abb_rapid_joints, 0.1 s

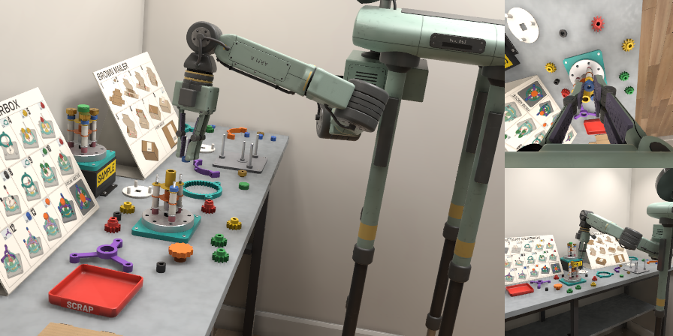R joints -106 107 71 101 79 102 103, 517 409 168, 4 16 -99, -98 19 0, 17. Torso joints 577. Base. Camera 110 1742 600, 18 -93 -31, -97 -22 10
MoveAbsJ [-106.3,106.8,71.3,101.2,79.0,102.0,102.9], vmax, fine, tool0;
g_MoveTo 16.8;
Set_torso [576.8];
Set_base [0.0,0.0,0.0];

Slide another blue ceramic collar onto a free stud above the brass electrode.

MoveAbsJ [-105.2,106.7,73.3,98.8,80.7,101.4,100.4], vmax, fine, tool0;
g_MoveTo 12.9;
